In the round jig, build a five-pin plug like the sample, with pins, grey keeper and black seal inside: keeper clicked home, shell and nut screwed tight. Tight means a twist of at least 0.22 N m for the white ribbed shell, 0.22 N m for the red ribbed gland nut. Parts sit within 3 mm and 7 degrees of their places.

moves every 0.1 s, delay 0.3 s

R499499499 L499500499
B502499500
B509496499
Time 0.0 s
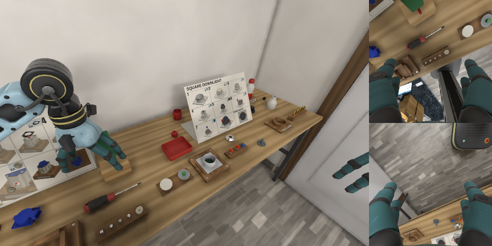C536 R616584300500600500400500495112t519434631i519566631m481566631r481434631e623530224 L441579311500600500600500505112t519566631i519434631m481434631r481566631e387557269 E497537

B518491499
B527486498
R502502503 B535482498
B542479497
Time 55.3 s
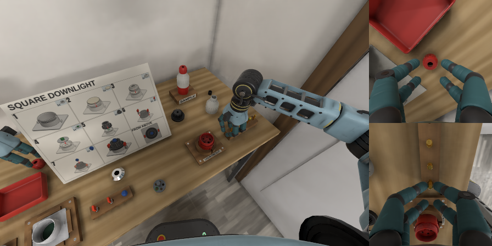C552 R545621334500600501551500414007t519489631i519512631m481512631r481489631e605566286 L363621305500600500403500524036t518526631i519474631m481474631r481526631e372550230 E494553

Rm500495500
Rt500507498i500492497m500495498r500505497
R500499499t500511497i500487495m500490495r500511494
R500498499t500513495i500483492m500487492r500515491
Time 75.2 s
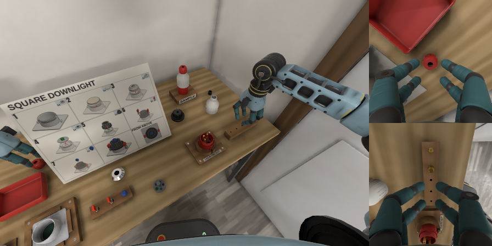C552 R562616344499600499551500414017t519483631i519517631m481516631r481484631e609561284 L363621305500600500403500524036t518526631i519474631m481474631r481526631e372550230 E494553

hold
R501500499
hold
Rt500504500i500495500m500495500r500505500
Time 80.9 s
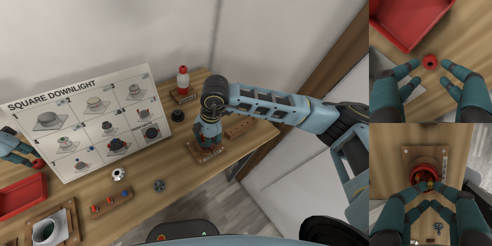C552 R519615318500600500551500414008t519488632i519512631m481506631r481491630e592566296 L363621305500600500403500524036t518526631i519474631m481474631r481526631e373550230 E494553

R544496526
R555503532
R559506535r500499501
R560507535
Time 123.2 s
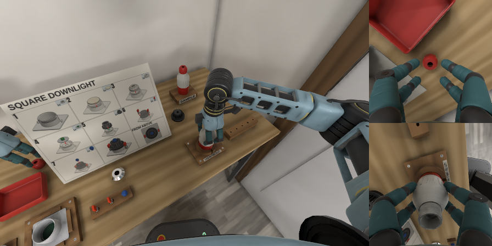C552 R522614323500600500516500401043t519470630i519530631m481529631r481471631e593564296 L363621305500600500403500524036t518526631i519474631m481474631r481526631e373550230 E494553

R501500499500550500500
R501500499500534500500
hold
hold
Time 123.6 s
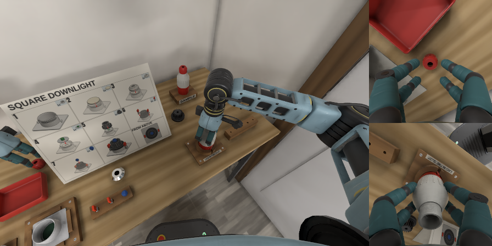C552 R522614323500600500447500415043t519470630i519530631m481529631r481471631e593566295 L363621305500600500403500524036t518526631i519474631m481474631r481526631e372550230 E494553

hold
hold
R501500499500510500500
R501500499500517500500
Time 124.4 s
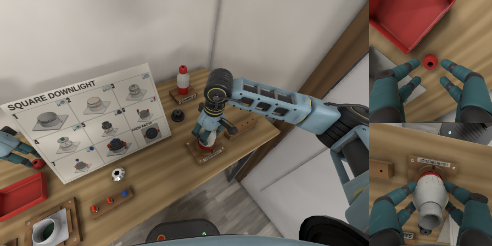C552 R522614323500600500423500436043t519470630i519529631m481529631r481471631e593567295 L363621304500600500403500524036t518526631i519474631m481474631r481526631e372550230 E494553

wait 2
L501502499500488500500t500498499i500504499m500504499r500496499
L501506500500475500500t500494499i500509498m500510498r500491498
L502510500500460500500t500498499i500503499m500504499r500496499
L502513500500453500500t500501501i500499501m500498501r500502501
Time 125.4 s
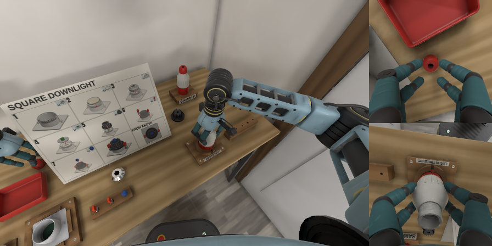C552 R522614323500600500421500439044t518469630i519529631m481529631r481471631e593567295 L364624305500600500401500486028t518523630i519479630m481480630r481521630e373550231 E494553

L501515499
hold
hold
hold
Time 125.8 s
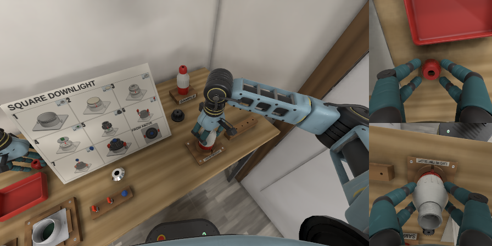C552 R522614323500600500421500439044t518469630i519529631m481529631r481471631e593567295 L364632305500600499409500459033t518525631i519476631m481476631r481525631e373552233 E494553

Rt500512498i500481495m500483495r500518495 Lt500494500i500506500m500506500r500494500
Rt500504500i500493499m500494499r500506499 Lt500495499i500504499m500504499r500496499
Rt500499500i500501500m500501500r500499500 Lt500491497i500514496m500514496r500486496
R501498499t500497500i500503500m500503500r500497500 L501497499t500485495i500523491m500522492r500477492
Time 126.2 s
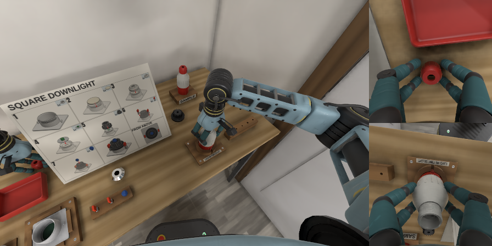C552 R522614323500600500421500439044t518469630i519529631m481529631r481471631e593567295 L364634305500600500409500459033t518525631i519476631m481476631r481525631e373553233 E494553

R501486499t500496500i500505500m500505500r500495500 L501484499t500485494i500524490m500523490r500476490
R501471499t500494500i500508500m500509500r500491500 L502468497i500518492m500518493r500481492
R501455499500501500500m500507500r500491500 L507455485501502501500t500491497i500518492m500515494
R501449500500498500500t500497500i500504500r500495500e497470509 L513449470500504501500t500493498m500512495r500481492
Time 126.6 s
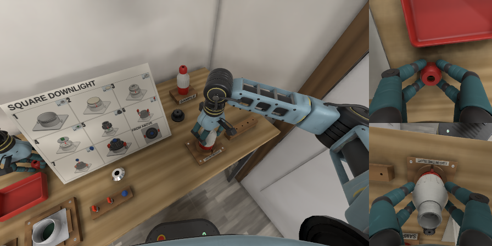C552 R522614323500600500420500440050t518466631i519532631m481531631r481469631e593567295 L364633305500600500409500459013t518515629i519486629m481486629r481515629e373553233 E494553

R503453510500484500500r500499500e497464509 L520453453500506500500
R506465522500468500500t500501500e497463508 L527459443500508499500i500517492r500481491e508477443
R509489534499452500500 L537466441499509499500
R511511542500443500500 L547471448499511499500
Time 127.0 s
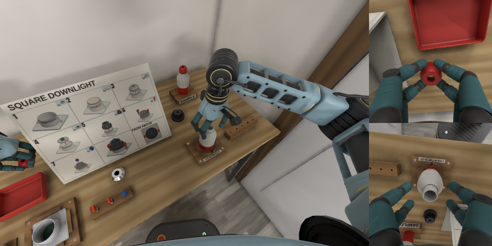C552 R521599323500600500420500440061t518461631i519538631m481538631r481461631e592562297 L366619299499600501408499461009t519512628i519487629m481490628r481514629e373548226 E494553

R513527545500437500500 L559478471499513499500
R515533546501435500500 L569486496499514499500
R517535546501434500500 L574493517498515499500
R519535546502434500500 L576497528498515499500
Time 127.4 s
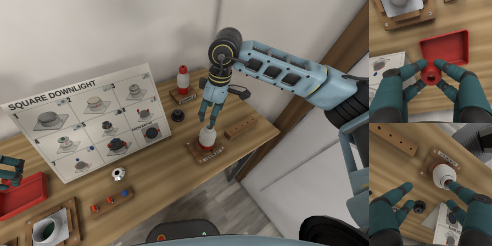C552 R524596335500600499463499407060t518462631i519538631m481538631r481461631e591553300 L378608281499600501404499471010t520513629i519487629m481488629r481514629e376540207 E494553

R522535546502434501500 L576498531499515499500m500515493
R523535546502434501500 L577498531500514499500
R525534546502435501500 L579498527501514499500i501517492r501482491
R524534545502438500500 L580497522501514499500e510527580
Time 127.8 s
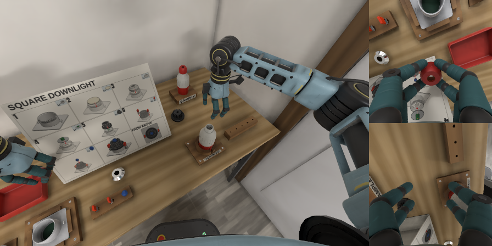C552 R529607351500600498538498408060t518462631i519538631m481538631r481462631e587556301 L402605286499600500401499488010t520514629i519487629m481487629r481514629e374542213 E494553

R520532536502451500500 L581496515500514499500e518521580
R514528524502467500500 L582495509500513499500e527518579
R509519512502482500500 L583495502500513499500
L581495498501512499500
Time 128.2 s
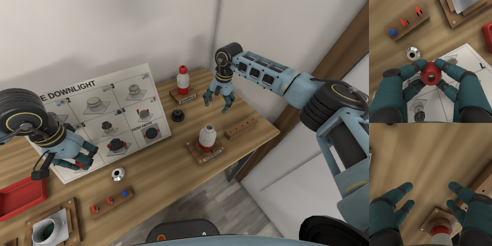C552 R537619366500600498591500458060t518462631i519538631m481538631r481462631e581558303 L428605295499600500400499504010t520514629i519487629m481487629r481514629e373552238 E494553

R502504500 L570496495500511499500t498492496i501516492m501516492r501482491
L555496496500508499500i501516492m501516492r501482491
L534497497500505499500i501516492m501516492r501482491
L516499498i501516493m501516493r501482492
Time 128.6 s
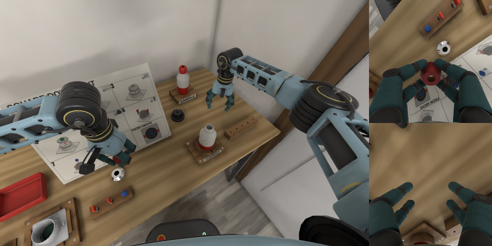C552 R540625371500600499598500479060t518462631i519538631m481538631r481462631e576560304 L455603296499600500402499519010t520514629i519488629m481487629r481514629e384557264 E494553

Li501516493m501516493r501482491
Li501516493m501516493r501482491
Li501516493m501516493r501482491
Li502516493m502516493r501482491
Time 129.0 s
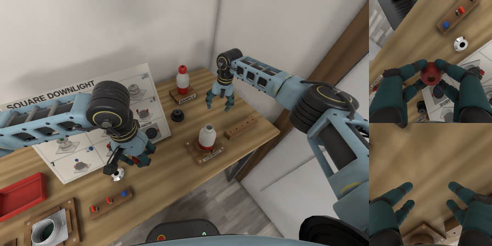C552 R540625371500600500598500479060t518462631i519538631m481538631r481462631e576561303 L467602295499600500403499524010t519514629i519488629m481487629r481514629e394559276 E494553

Li502516493m502516493r502482491
Li502516493m502516493r502482491
R499499499 Li502516493m502516493r502482491
Li502516492m502516492r502482491
L500500499i502516492m502516492r502482491
Li502516492m502516492r502482491
Li502516493m502516493r502482491
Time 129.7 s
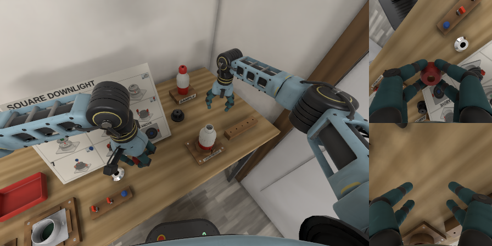C552 R540625371500600500598500479060t518462631i519538631m481538631r481462631e576561304 L467602295500600500403500524010t519514629i519488629m481487629r481514629e394559276 E494553

Li502516493m502516493r502482491
Li502516493m502516493r502481491
Li502516493m502516493r502481491 B503499501
Li502516493m502516493r502481491 B513495505
L500500500i502516492m502516492r502481491 B526491511
Li502516492m502516492r502481491 B537488515
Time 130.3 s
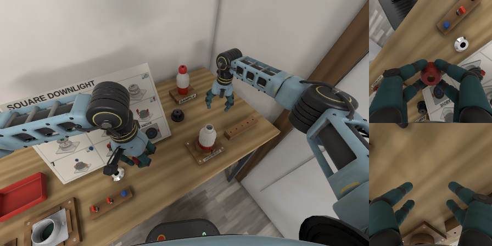C552 R539625371500600500598500479060t518462631i519538631m481538631r481462631e576561304 L467602295500600500403500524010t519514629i519488629m481487629r481514629e394559276 E494553

Li502516492m502516492r502481491 B542486517
Lt498492497i502516493m502516493r502481491 B541486516
Li502516493m502516493r502481491 B534489514
Li502516493m502516493r502481491 B522493509
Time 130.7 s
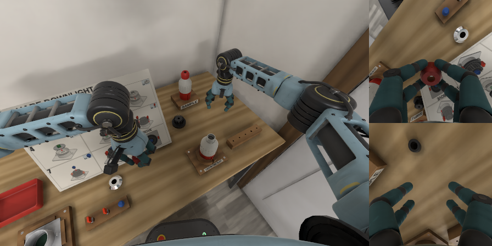C552 R539625371500600500598500479060t518462631i519538631m481538631r481462631e575561302 L467602296500600500403500524010t519514629i519488629m481487629r481514629e394560275 E494553

Li502516493m502516493r502481491
Li502516493m502516493r502481491
Li503516493m503516493r502481491
Li503516492m503516492r503481491
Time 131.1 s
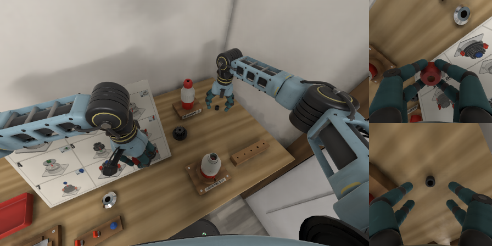C552 R539625370500600499598500479060t518462631i519538631m481538631r481462631e576560301 L467602294500600500403500524011t519514629i519488629m481487629r481514629e394559274 E494553

Li503516492m503516492r503481491
Li503516492m503516492r503481491
Li503516493m503516493r503481491
Li503515493m503516493r503481491
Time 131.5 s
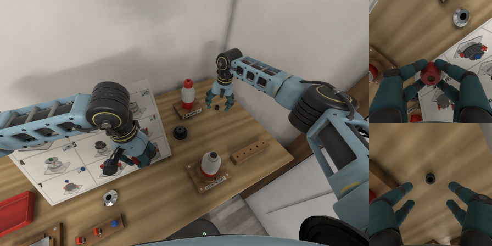C552 R539625371500600500598500479060t518462631i519538631m481538631r481462631e576561304 L467602296500600500403500524011t519514629i519488629m481487629r481514629e394560276 E494553

Li503515493m503516493r503481491
Li503516493m503516493r503481491
Li503516492m503516492r503481490
Li503516492m503516492r503481490
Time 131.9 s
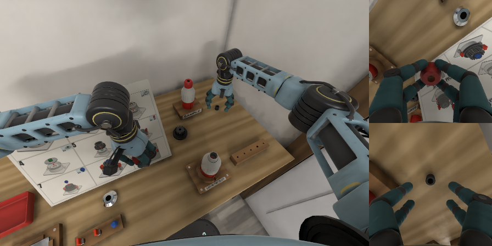C552 R539625371500600500598500479060t518462631i519538631m481538631r481462631e576561304 L467602295500600500403500524011t519514629i519488629m481487629r481514629e394559276 E494553

Rt500502500i500498500m500497500r500503500 Li503516492m503516492r503481490
R500504498t500512500i500488500m500488500r500512500 Li503516493m503516493r503481491
R500512498r500512500 Li503516493m503516493r503481491
R500518498t500511500i500488500m500488500r500512500 Li503516493m503516493r503481491
R500519499t500503499i500495499m500495499r500505499 Li503516492m503516492r503481491
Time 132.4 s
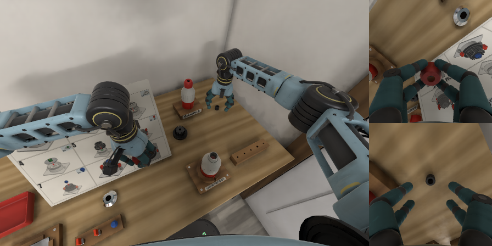C552 R539625371500600500598500479060t518463631i519538631m481538631r481462631e576561304 L467602295500600500403500524011t519514629i519488629m481487629r481514629e394559276 E494553

R500514499t500501500i500498500m500499500r500501500 Li503516492m503517492r503481491
Rt500503499i500494499m500495499r500505499 Li503516492m503516492r503481491
Rt500500501i500499500m500500501r500500501 Li503516492m503516492r503481491
Rt500503500i500494499m500494499r500506499 Li503516492m503516492r503481490
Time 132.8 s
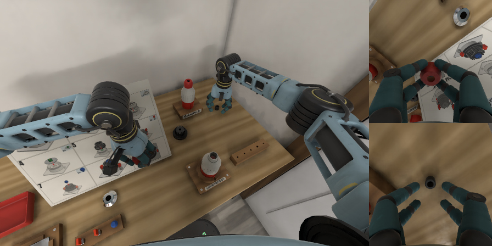C552 R539630371500600500598500478036t518475631i519526631m481526631r481474631e575563303 L467602295500600500403500524011t519514629i519488629m481487629r481514629e394559276 E494553

Rt500500501i500500501m500500501r500500501 Li503516492m503516492r503481490
Rt500504499i500493499m500493499r500507499 Li503516493m503516493r503481491
Rt500507500i500494500m500494500r500507500 Li503516493m503516493r503481491
Rt500510500i500495500m500496500r500505500 Li503516493m503516493r503481491
Rt500504501i500496501m500497501r500504501 Li503516492m503516492r503481490
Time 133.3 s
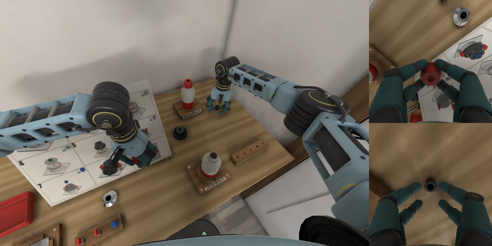C552 R539632371500600500598500479030t518476631i519522631m481522630r481477631e574564303 L467602295500600500403500524011t519514629i519488629m481487629r481514629e394559276 E494553

Rt500504500i500496500m500497500r500504500 Li503516492m503517492r503481490
Rt500499500i500501500m500496500r500504500 Li503516492m503517492r503481490
R500498498t500503499i500497499m500498499r500502499 Li503516492m503516492r503481491
R499494497500499500500t500507497i500491496m500493497r500507497 Li503516492m503516492r503481491
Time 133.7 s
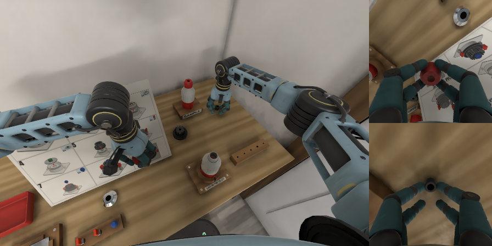C552 R539632371500600500598500479018t518484631i519518631m481518631r481483631e574564303 L467602295500600500403500524011t519514629i519488629m481487629r481514629e394559276 E494553

R499487490500497500500t500511496i500484494m500488495r500512495 Li503516492m503516492r503481490
R497479480500493500500t500511496i500483493m500487495r500513494 Li504516492m504516492r503481490
R495474464500487500500 Li504516492m504516492r503481490
R492471450500481500500i500483493r500506497 Li504516492m504516492r504481490
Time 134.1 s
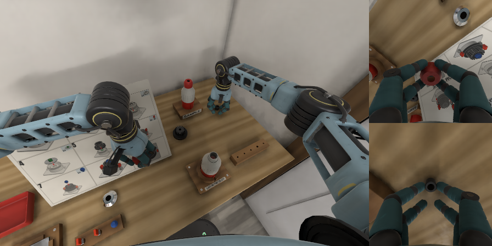C552 R539632370500600500598500479016t518485631i519517631m481514630r481487630e575563303 L467602295500600500403500524011t519514629i519488629m481487629r481514629e394559276 E494553

R491470441499478500500 Li504516492m504516493r504481491
R490470437499477500500 Li504516492m504516493r504481491
R490470436498476500500 Li504516492m504516493r504481491
R490470437498476500500 Li504516492m504516492r504481490
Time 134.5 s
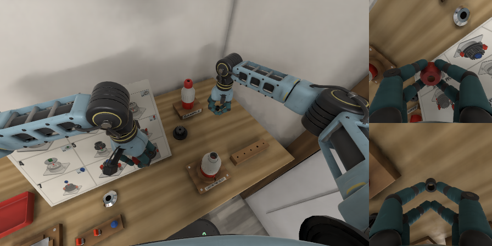C552 R538624361500600501600500491014t518486630i519516631m481506627r481494627e585561300 L467602295500600500403500524011t519514629i519488629m481487629r481514629e394559276 E494553

R490470437498476500500 Li504516492m504516492r504481490
R490470437498476500500 Li504516492m504516492r504481490
R489470437498476500500 Li504516492m504516493r504481491
R489470437498476499500 Li504516492m504516493r504481491
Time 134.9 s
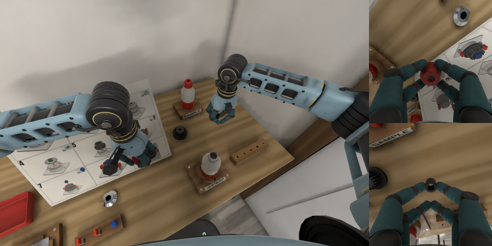C552 R534614340500600501598500519014t518486630i519516631m481506627r481494627e596557295 L467602295500600500403500524011t519514629i519488629m481487629r481514629e394560276 E494553

R489470437499476499500 Li504516492m504516493r504481491
R489470438499476499500 Li504516492m504516493r504481491
R489470439498476500500 Li504516492m504516493r504481491
R490475445498478500500e494489505 Li504516492m504516493r504481491
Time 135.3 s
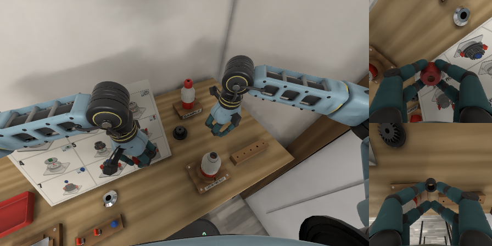C552 R530604320500600501589500545014t518486630i519516631m481506627r481494627e602554292 L467602296500600500403500524011t519514629i519488629m481487629r481514629e394560276 E494553

R492489459498484500500e494494505 Li504516492m504516493r504481491
R495502475499490500500e495500503 Li504516492m504516493r504481491
R498507487e497503501 Li504516492m504516493r504481491
R500504494499498500500e498500500 Li504516492m504516493r504481491
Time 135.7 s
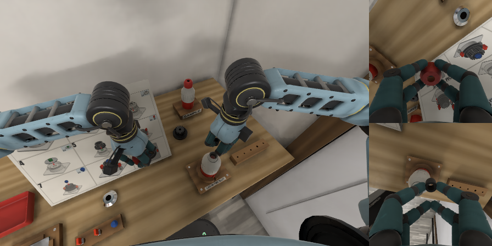C552 R527594300500600501574499567014t518486630i519516631m481506627r481494627e602551292 L467602296500600500403500524011t519514629i519488629m481487629r481514629e394560276 E494553

Li504516492m504516493r504481491
R500500499499500500500 Li504516492m504516493r504481491
Li504516492m504516493r504481491
Li504516492m504516493r504481491
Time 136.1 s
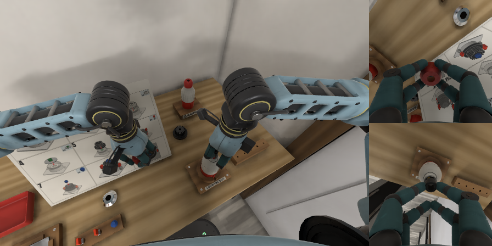C552 R525594293500600501568500574014t518486630i519516631m481506627r481494627e601550293 L467602296500600500403500524011t519514629i519488629m481487629r481514629e394559276 E494553

Li504516492m504516493r504481491
R500502499500500499500 Li504516492m504516493r504481491
R499505499500500498500 Li504516492m504516493r504481491
R499508499 Li504516492m504516493r504481491
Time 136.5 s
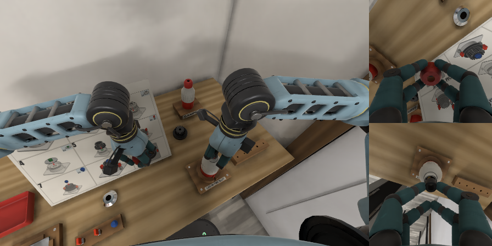C552 R525595294500600500568500574014t518486630i519516631m481506627r481494627e601550293 L467602296500600500403500524011t519514629i519488629m481487629r481514629e394560276 E494553

R499510499 Li504516492m504516493r504481491
R500508499 Li504516492m504516493r504481491
Li504516492m504516493r504481491
Li504516492m504516493r504481491
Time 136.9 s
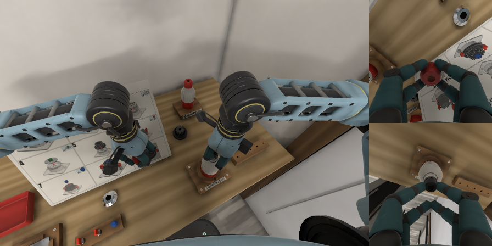C552 R525597294502600499568499574014t518486630i519516631m481506627r481494627e600551293 L467602296500600500403500524011t519514629i519488629m481487629r481514629e394560276 E494553

Li505516492m505516493r504481491
Li505516492m505516493r504481491
Li505516492m505516493r504481491
Rt500506498i500489496m500497499r500504499 Li505516492m505516493r505481491
Rt500501500i500497500m500499500r500501500 Li505516492m505516493r505481491
Rt500498500i500502500m500502500r500498500 Li505516492m505516493r505481491
Rt500497500i500504500m500504500r500496500 Li505516492m505516493r505481491
Rt500493500i500507500m500509501r500491501 Li505516492m505516493r505481491
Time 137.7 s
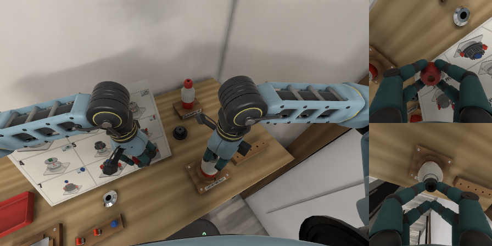C552 R525598294502600500568499574014t518486630i519516631m481507627r481494627e600552293 L467602296500600500403500524011t519514629i519488629m481487629r481514629e394560276 E494553

Rt500492500i500508500m500511502r500488502 Li505516492m505516493r505481491
Rt500494500i500504500m500511503r500488503 Li505516492m505516493r505481491
Rm500509502r500491502 Li505516492m505516493r505481491
Rr500494502 Li505516492m505516493r505481491
